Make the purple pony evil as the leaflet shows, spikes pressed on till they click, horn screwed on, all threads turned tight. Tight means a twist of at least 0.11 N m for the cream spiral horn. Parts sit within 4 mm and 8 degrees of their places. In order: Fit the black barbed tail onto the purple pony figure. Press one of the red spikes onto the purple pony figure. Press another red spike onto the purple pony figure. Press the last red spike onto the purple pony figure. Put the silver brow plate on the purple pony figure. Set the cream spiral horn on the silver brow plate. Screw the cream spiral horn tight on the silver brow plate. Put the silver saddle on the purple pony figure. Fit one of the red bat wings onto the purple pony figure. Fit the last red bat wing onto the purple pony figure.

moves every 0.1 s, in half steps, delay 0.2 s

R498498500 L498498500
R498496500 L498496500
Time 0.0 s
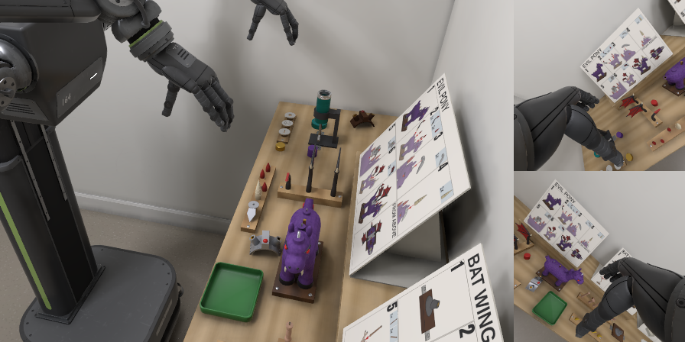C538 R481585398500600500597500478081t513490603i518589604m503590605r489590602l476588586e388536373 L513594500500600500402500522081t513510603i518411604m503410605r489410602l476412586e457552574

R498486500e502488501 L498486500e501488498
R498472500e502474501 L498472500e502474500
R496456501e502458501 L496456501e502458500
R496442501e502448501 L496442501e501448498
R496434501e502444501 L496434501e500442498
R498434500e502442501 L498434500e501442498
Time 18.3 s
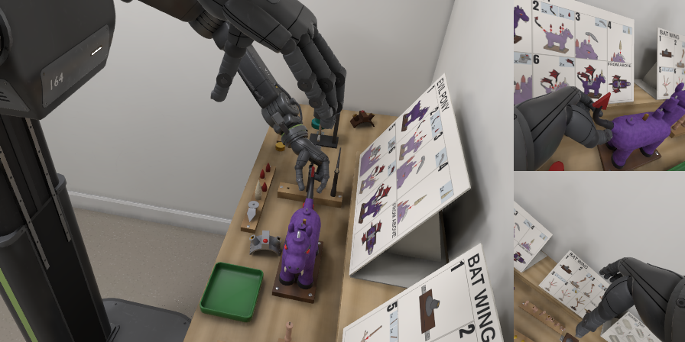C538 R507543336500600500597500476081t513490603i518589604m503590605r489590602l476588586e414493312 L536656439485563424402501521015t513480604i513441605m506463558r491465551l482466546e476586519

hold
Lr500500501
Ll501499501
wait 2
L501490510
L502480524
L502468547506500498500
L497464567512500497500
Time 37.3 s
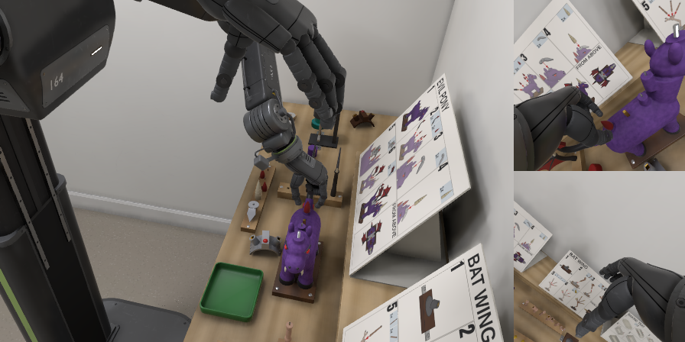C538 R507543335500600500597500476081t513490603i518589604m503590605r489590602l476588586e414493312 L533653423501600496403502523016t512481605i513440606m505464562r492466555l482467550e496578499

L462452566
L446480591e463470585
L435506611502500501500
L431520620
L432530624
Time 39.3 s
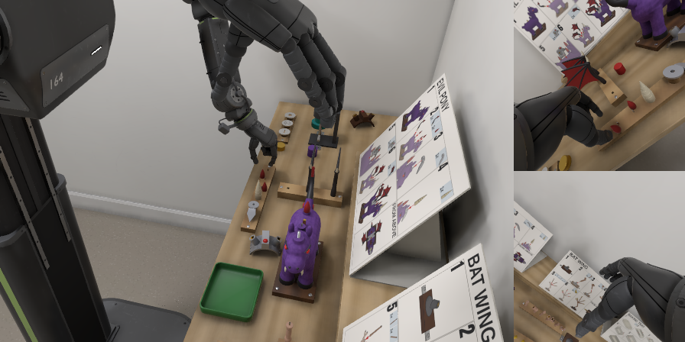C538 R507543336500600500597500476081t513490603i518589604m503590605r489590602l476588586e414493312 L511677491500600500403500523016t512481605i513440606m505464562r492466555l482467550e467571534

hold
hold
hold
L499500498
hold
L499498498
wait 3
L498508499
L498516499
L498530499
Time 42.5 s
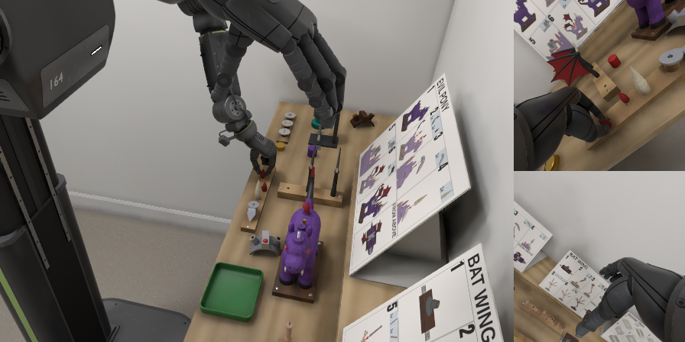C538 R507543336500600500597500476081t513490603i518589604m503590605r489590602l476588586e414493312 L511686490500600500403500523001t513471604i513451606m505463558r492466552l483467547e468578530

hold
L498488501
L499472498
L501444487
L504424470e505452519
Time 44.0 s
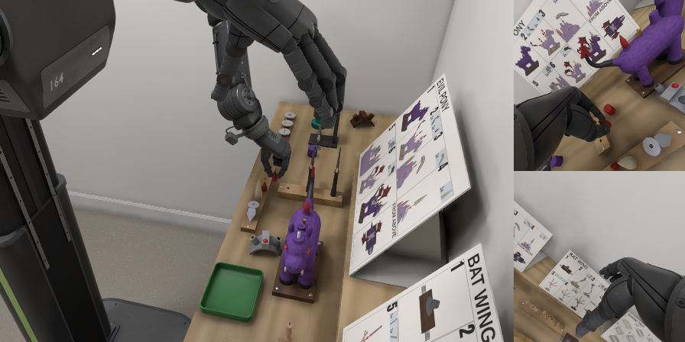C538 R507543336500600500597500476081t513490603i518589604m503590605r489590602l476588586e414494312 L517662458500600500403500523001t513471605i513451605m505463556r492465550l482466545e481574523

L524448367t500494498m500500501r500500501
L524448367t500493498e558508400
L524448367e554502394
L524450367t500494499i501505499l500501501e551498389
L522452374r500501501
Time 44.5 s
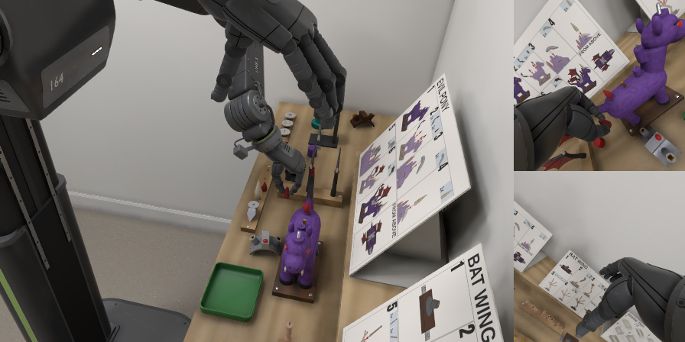C538 R507543335500600500597500476081t513490603i518589604m503590605r489590602l476588586e414494312 L523653431499600501403499523001t513471604i513451605m505463556r491465550l482465545e493577506

L521458387m500500501
L515476417498502501500
L507496448
L502506477
L498506494500500500500
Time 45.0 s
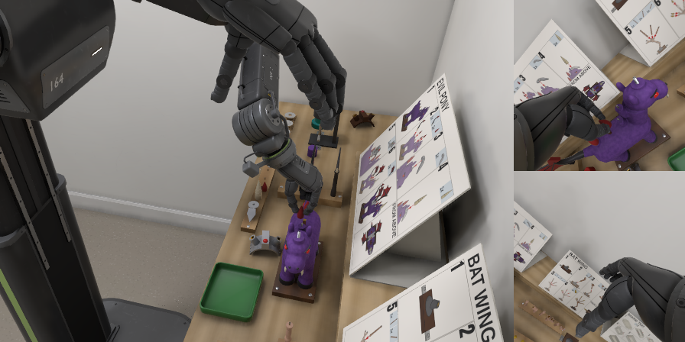C538 R507544335500600500597500476081t513490603i518589604m503590605r489590602l476588586e414494312 L528644407499600501403499523001t513471605i514451606m506463557r491465551l482466545e501577486

hold
L499500502
hold
hold
hold
hold
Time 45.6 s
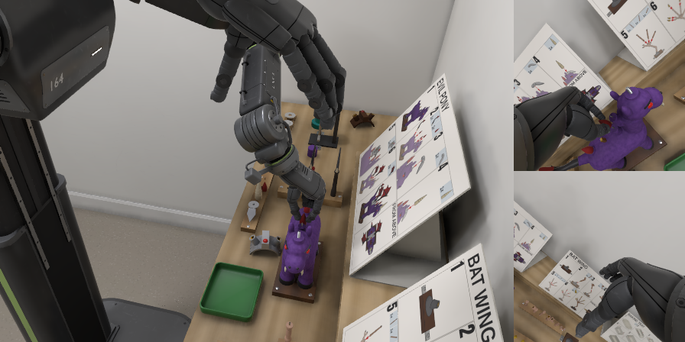C538 R507543335500600500597500476081t513490603i518589604m503590605r489590602l476588586e414494312 L528645404498600501403498523001t513471605i514451606m506463557r491465551l482466545e501578483

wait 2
L497502505
L497504505498500499500t501495498l501500501
L497506505m500500501
L497506505497500497500
L499506504
L499506502t500495499
L499508502
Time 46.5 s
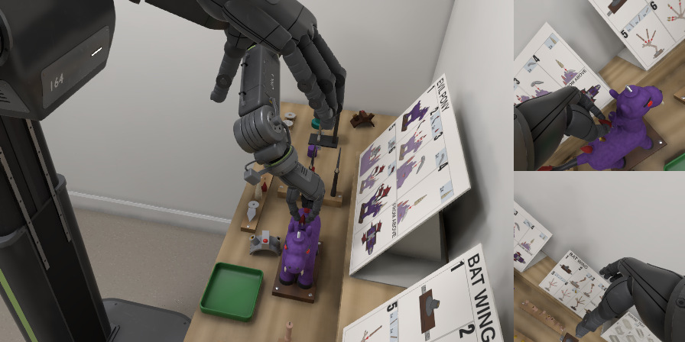C538 R507543335500600500597500476081t513490603i518589604m503590605r489590602l476588586e414494312 L528646405499600500403499523001t513471605i514451606m506463557r491465551l482466546e501579483

L499510502m500500499
L499512502
L499514502
L498514501
L498512501
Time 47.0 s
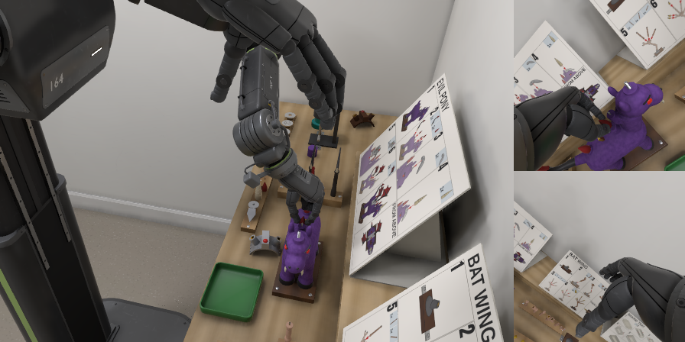C538 R507543335500600500597500476081t513490603i518589604m503590605r489590602l476588586e414494312 L528648405500600499403500523002t513471605i514451606m506463557r491465551l482466546e500580483

L498508501
hold
hold
hold
L497500503t500491497i501510497l500500499
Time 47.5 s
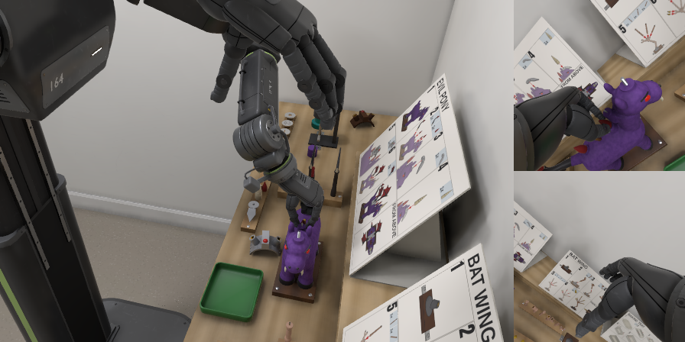C538 R507544335500600500597500476081t513490603i518589604m503590605r489590602l476588586e414494312 L528650405500600499403500523001t513471605i514451606m506463557r491465551l482466546e500581483

L497502503t501487496i502513495m500500498r500499498
L499504502l500500498
L499506502t501486495i503515494m500500498
L499508502t501484494i503517493m500500498r500499498l500499498
L497510503t501481492i503520491
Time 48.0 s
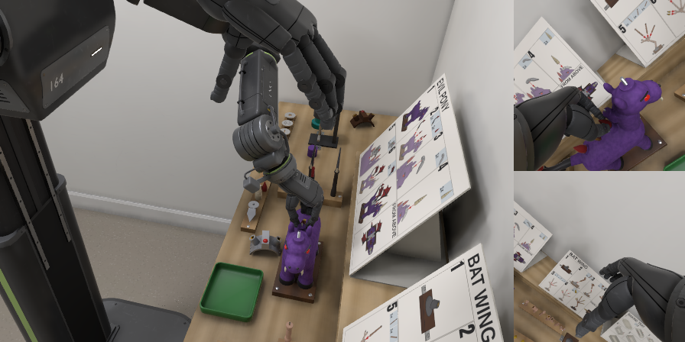C538 R507544335500600500597500476081t513490603i518589604m503590605r489590602l476588586e414494312 L528650405500600499403500523000t513470605i513451606m506463556r491465550l482466545e500581483

L497512503t502479491i503522490m500499498e500500494
L499514502t502477490i503524488r500500499
L499516502t503475488i504527486
L499518504i505526486
L499518504
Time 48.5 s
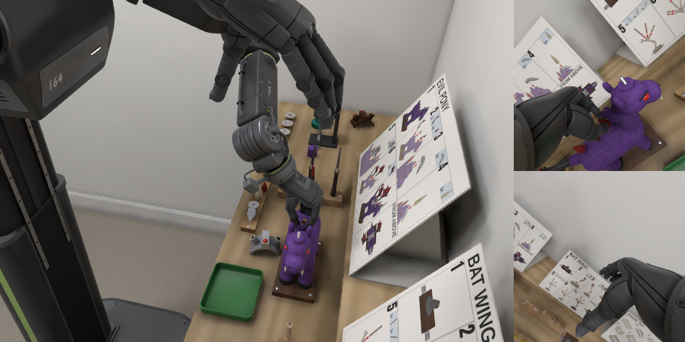C538 R507543335500600500597500476081t513490603i518589604m503590605r489590602l476588586e414493312 L528651405500600499403501523000t513469604i514451606m506462553r492464548l482465543e500581482

L497518505
L497520505
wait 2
L497512505
L497504505
L497494505
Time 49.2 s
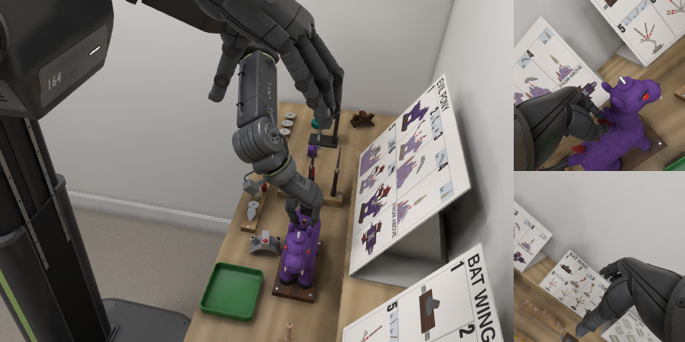C538 R507543335500600500597500476081t513490603i518589604m503590605r489590602l476588586e414493312 L528652405501600499403501523000t512470604i514452605m506462553r492464547l482465543e500581482

L497488505
hold
L497490503
L497492503
hold
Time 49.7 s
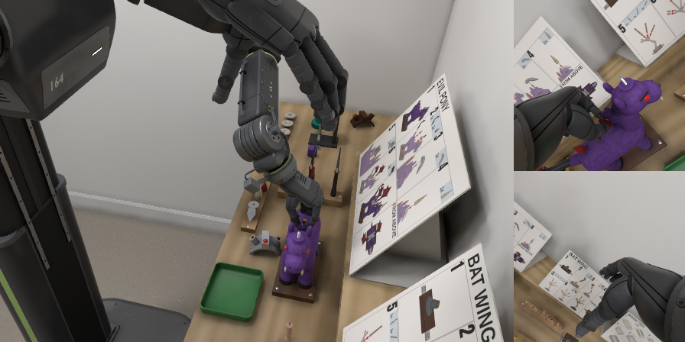C538 R508544335500600500597500476081t513490603i518589604m503590605r489590602l476588586e414494312 L528651405500600499403500523000t513469604i514452605m506462553r492464547l482465543e500581483

hold
hold
Lt501487495i502514494
Lt500501500i500500501
Li500499500
Lt500502500i500499500
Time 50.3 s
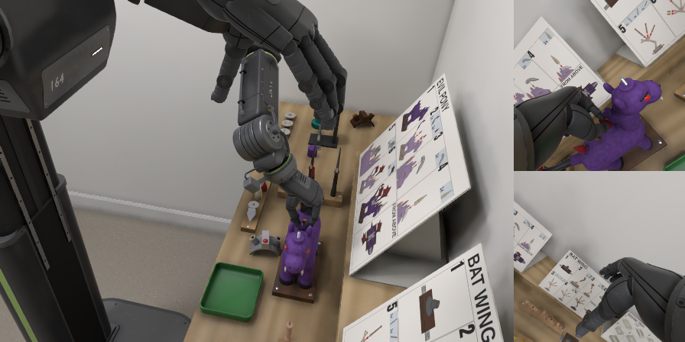C538 R507544335500600500597500476081t513490603i518589604m503590605r489590602l476588586e414493312 L528651405500600499403500523000t513469604i513452605m506462553r492464547l482465543e500581483

Lt500502500i500499499
Lt500503500i500498499
Lt500509500i500492499m500501503r500500501l500500501
Lt500509501i499491500r500502505l501501504
Li499494500m500501506r500501504
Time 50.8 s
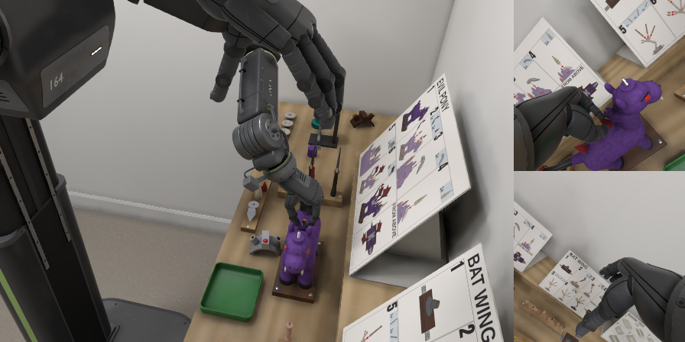C538 R507543335500600500597500476081t513490603i518589604m503590605r489590602l476588586e414493312 L528650405500600499403500523004t512471604i513448605m506462553r492464547l482465543e500580483

Lt500504500m500501506l500501502
Lm500500505r500500502l500500501
Lm500500504l500500501
hold
Lr500500502l500500501
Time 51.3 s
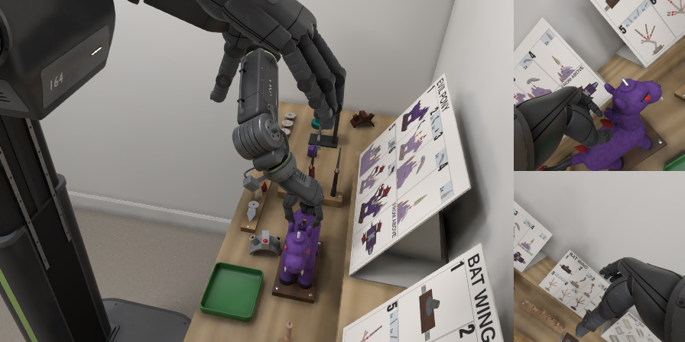C538 R507543335500600500597500476081t513490603i518589604m503590605r489590602l476588586e414493312 L528650405500600499403500523016t512481604i512441605m506464560r492465552l482467547e500580483

Ll500500501
Lr500500502l500500501
Ll500500501
hold
L499496502r500501501
L499488502l501500501
L498478507
L493476527
L488480555l500501501e497482551
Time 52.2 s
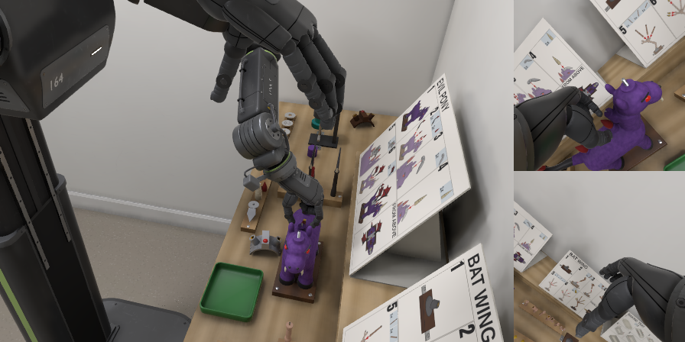C538 R507543335500600500597500476081t513490603i518589604m503590605r489590602l476588586e414493312 L528649405500600499403500523016t512481604i512441605m506464562r492466556l482467549e500580483

L480494588e486482578
L474508613e475484598
L470520626e463486607
L467528633e455486609
L467532631
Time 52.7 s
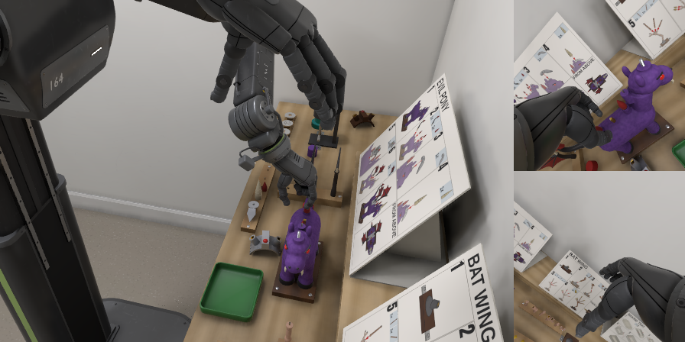C538 R507543335500600500597500476081t513490603i518589604m503590605r489590602l476588586e414494312 L525647418500600499403501523016t512481604i512441605m506464562r492467556l482468550e498577494

L469538631
L470546626
L469552624
L471560622e443488567
L470564620
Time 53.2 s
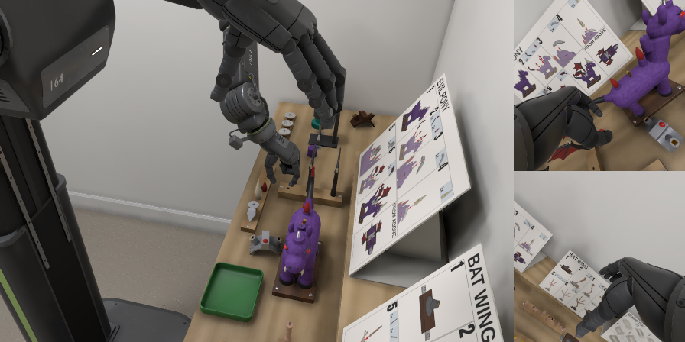C538 R507543336500600500597500476081t513490603i518589604m503590605r489590602l476588586e414494312 L520653441500600499403500523016t512481604i512441605m506464562r492467556l482468551e488575515

L472568619
L471568615
L475568606502500499500
L476566589
L483556560
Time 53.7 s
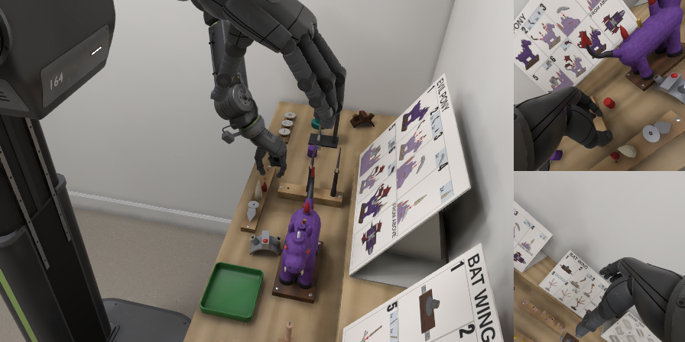C538 R507543336500600500597500476081t513490603i518589604m503590605r489590602l476588586e414493312 L514667467500600499403500523016t512481604i512441605m506464562r492467556l482468551e477573527

L490546534
L495528514
hold
L498504499
hold
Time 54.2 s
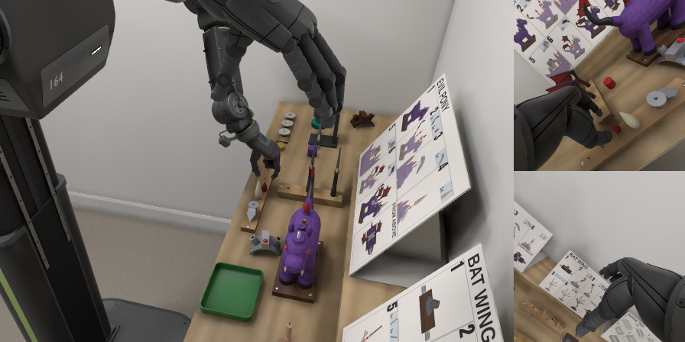C538 R507543336500600500597500476081t513490603i518589604m503590605r489590602l476588586e414493312 L512677477500600500403500523016t512481604i512441605m506464562r492467556l482468551e472576529

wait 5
L499498498
hold
hold
hold
L498508501
L498516501e510508489
L498530501
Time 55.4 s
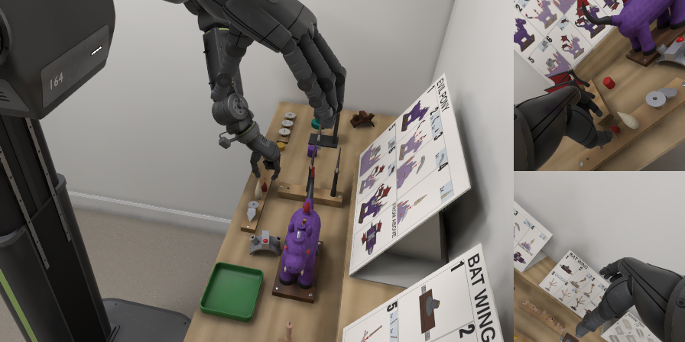C538 R507543336500600500597500476081t513490603i518589604m503590605r489590602l476588586e414493312 L512678476500600500403500523016t512481604i512441605m506464562r492467556l482468551e472577528

L498536501
L498536499
L498530501
L498518499
hold
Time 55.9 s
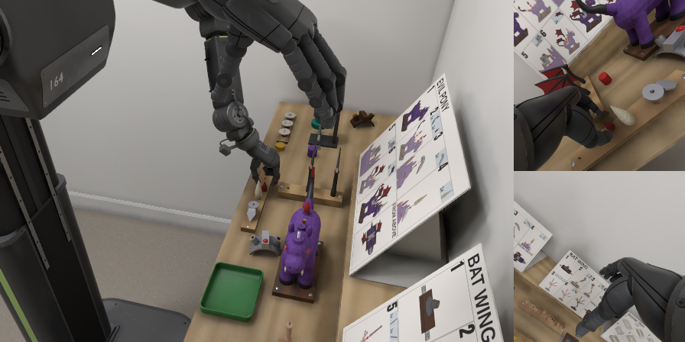C538 R507543336500600500597500476081t513490603i518589604m503590605r489590602l476588586e414493312 L512684476500600500403500523016t512481604i512441605m506464562r492467556l482468551e474580526

hold
Lt500498500i500502500
Lt500496500i500504500
Li500504500
Lt500496500i500504500
Lt500497500i500504500
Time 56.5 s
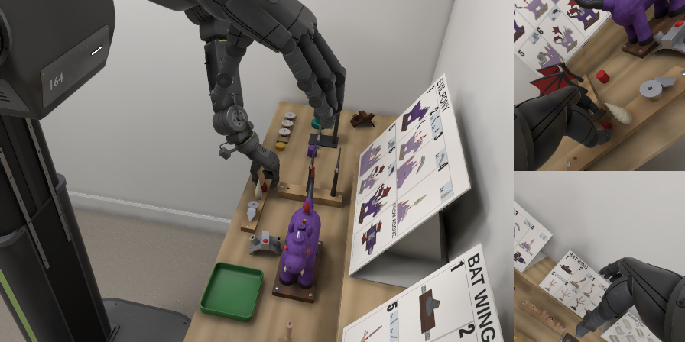C538 R507543336500600500597500476081t513490603i518589604m503590605r489590602l476588586e414493312 L512685476500600500403500523013t512479604i512443605m506464562r492467556l482468551e474581525

Lt500497500i500504500
Lt500497500i501505500
Lt500497500i501505500
Lt500497500
Lt500497500
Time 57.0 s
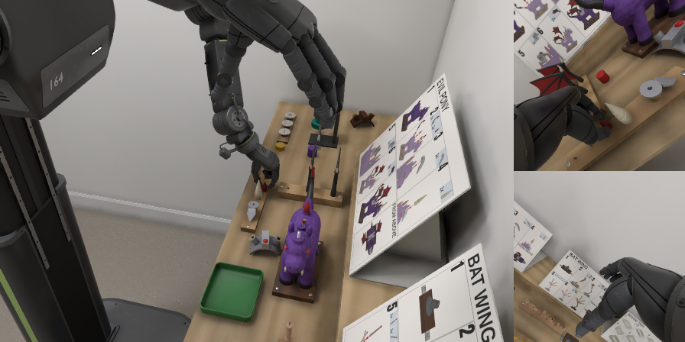C538 R507543336500600500597500476081t513490603i518589604m503590605r489590602l476588586e414493312 L512685476500600500403500523006t513474604i513448605m506464562r492467556l482468551e474581525

Lt500499500
Lt500497499i500505498m500500499r500500499l500500499
Lt501494498i501508497m500500497r500500497l501500498
hold
L498500501t501493498m500500497l501500498
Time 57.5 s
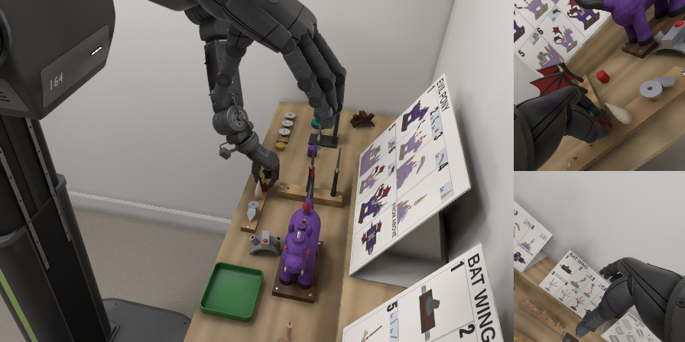C538 R507543336500600500597500476081t513490603i518589604m503590605r489590602l476588586e414493312 L512685476500600500403500523002t513473604i513451605m506464562r492467556l482468550e474581525

Lt500493498m500500497r500500498l501500498
Lr500500498
Lm500500497r500500498l500500498
Lr500500498l500500498
hold
Lm500499498r500499498l500499499
hold
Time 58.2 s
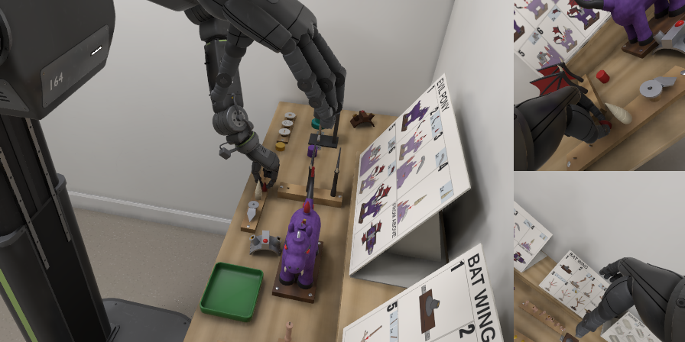C538 R507543336500600500597500476081t513490603i518589604m503590605r489590602l476588586e414493312 L512685476500600500403500523001t513472604i514452605m506463556r492467551l482467546e474581525

hold
L500488500
L499474498r500499499l500499499
L502448491
L503426479
L507416450
L513416424e529474492
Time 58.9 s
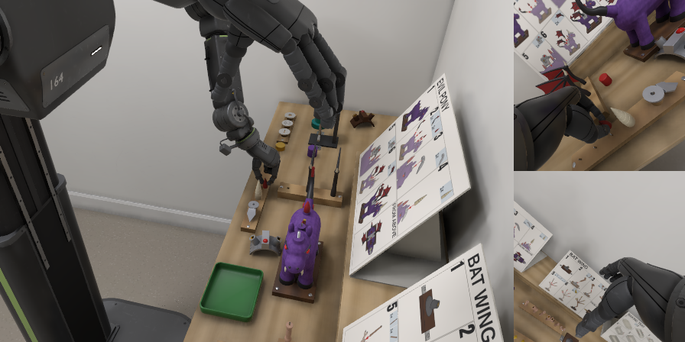C538 R507543336500600500597500476081t513490603i518589604m503590605r489590602l476588586e414493312 L512682476500600500403500523002t513472604i514452605m506462554r492465549l482466544e474579526

L519424400498500501500e541488475
L521428387e551496459
L522434380
L521434378
L519434379498500501500
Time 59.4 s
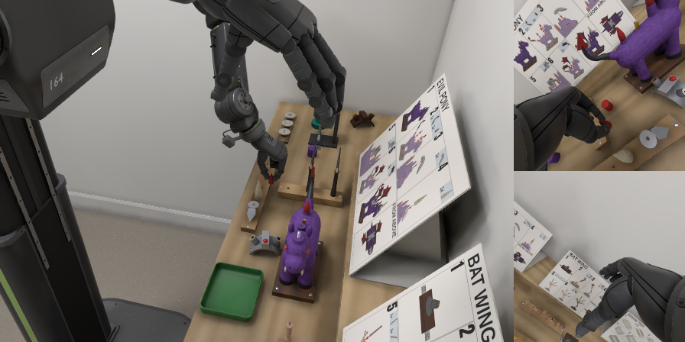C538 R507543336500600500597500476081t513490603i518589604m503590605r489590602l476588586e414494312 L515667462500600499403500523002t513472604i514452605m506462554r492465548l482466544e478575525

L521434378e557504429
L521434378e558502422
L523434378498502501500e558498416
L521436378e555498411
L522434380e551496405
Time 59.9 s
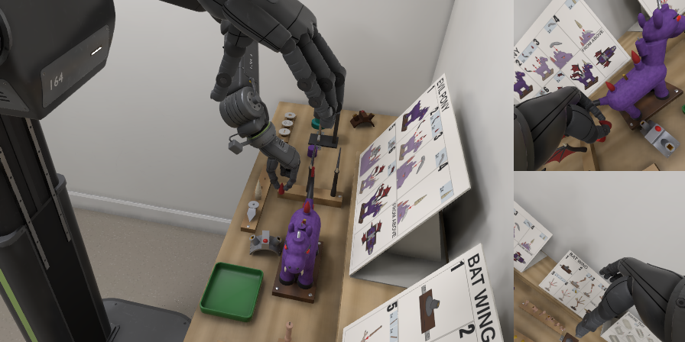C538 R507543336500600500597500476081t513490603i518589604m503590605r489590602l476588586e414493312 L520654438500600498403500523002t513472604i514452605m506462554r492465548l482466544e489576512

L522434380498500501500e546494403
L522434382e542490402
L519438387498500499500e536488403
L516446398498500499500e528488412
L511468427
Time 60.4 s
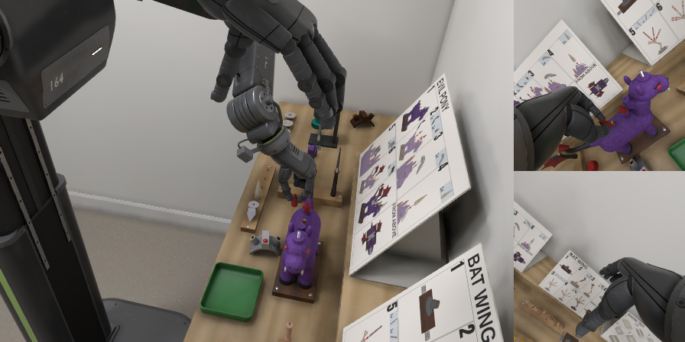C538 R507543335500600500597500476081t513490603i518589604m503590605r489590602l476588586e414494312 L525642414499600498403500523002t513472604i514452605m506462554r492465548l482466544e499575494

L507492457
hold
L499506496
L498502501
hold
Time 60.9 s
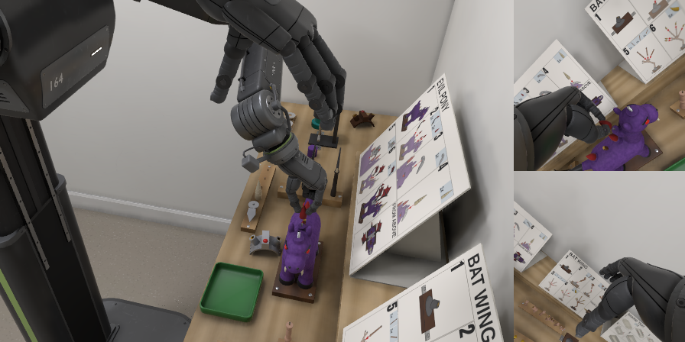C538 R507544335500600500597500476081t513490603i518589604m503590605r489590602l476588586e414494312 L527636400499600497403500523002t513472604i514452605m506462554r492465548l482466544e503574481

hold
L499502502
L499504502502500499500
L499506502
L497506503
L497506503502500499500
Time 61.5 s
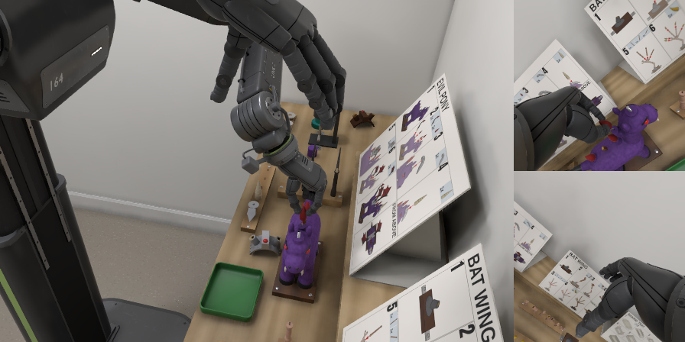C538 R507544335500600500597500476081t513490603i518589604m503590605r489590602l476588586e414494312 L527637400500600497403500523002t513472604i514452605m506462554r492465548l482466544e503575481

L499506502
L499508502
L498510501
L498512501
L498514501
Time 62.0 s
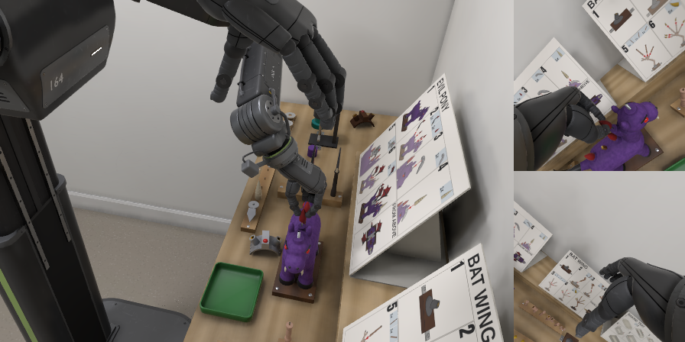C538 R507543335500600500597500476081t513490603i518589604m503590605r489590602l476588586e414494312 L527638400500600498403500523002t513472604i514452605m506462554r492465548l482466544e502576480

L499514502
L499512502
L499508502
hold
hold
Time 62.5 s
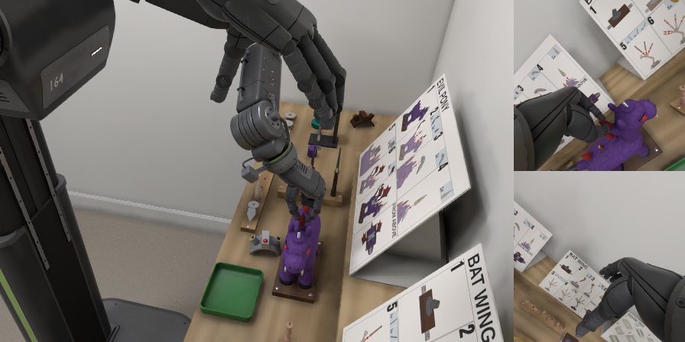C538 R507543335500600500597500476081t513490603i518589604m503590605r489590602l476588586e414494312 L527641400500600498403500523002t513472604i514452605m506462554r492465548l482466544e502577480

hold
hold
hold
L497500503i501505499r499499500
hold
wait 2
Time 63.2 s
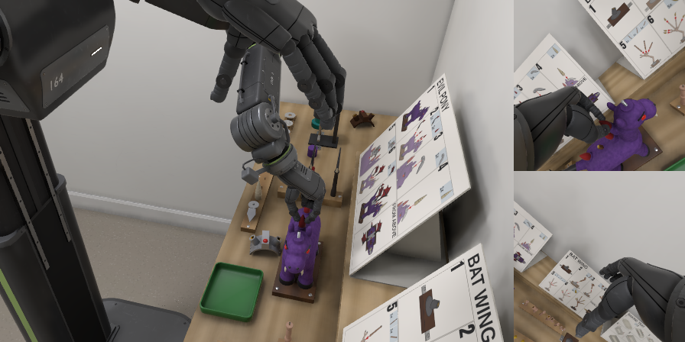C538 R507543335500600500597500476081t513490603i518589604m503590605r489590602l476588586e414494312 L527642400500600498403500523002t513472604i514452605m506462554r492465548l482466544e502577480

Lt500491497i501509497
Lt502483494i503517493
L499502502t503476489i505524488
L499504502m500500499r500500499l500500499
L499506502t505476489i501523487
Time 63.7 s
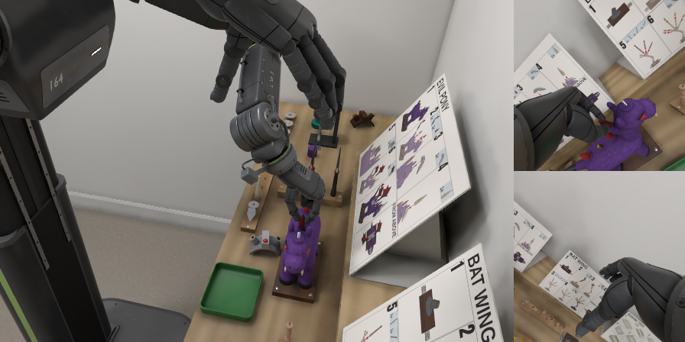C538 R507543335500600500597500476081t513490603i518589604m503590605r489590602l476588586e414494312 L527642400500600498403500523001t513471604i515452605m506462554r491464549l482466544e502577480

L499508504
L500512506t508476489i505522488r500499499
L500514506
L500516506
L500518506
